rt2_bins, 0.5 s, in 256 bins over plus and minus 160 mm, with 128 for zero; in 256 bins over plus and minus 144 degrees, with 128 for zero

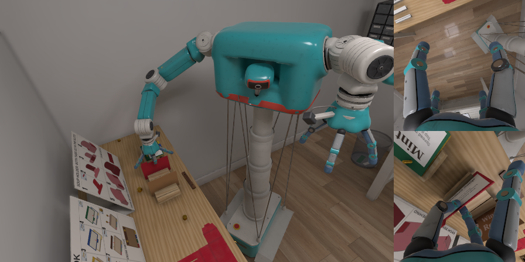R 437 -367 104, 0 0 -100, 46 89 0, 0, tips 0 -6 123, 95 0 110, 0 6 124, -94 0 110. L 410 336 472, 0 0 -100, 0 -100 0, 126, tips 0 73 123, 73 0 123, 0 -73 123, -73 0 123. Base. Camera 901 337 851, -61 -53 -59, -59 80 -11

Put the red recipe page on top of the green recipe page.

0 127 126 167 126 127 130 255 128 142 115 121 128 134 128 109 108 136 128 135 128 128 128 128 128 128 0 128 128 128 128 128 128 128 128 128 128 128 128 128 128 128
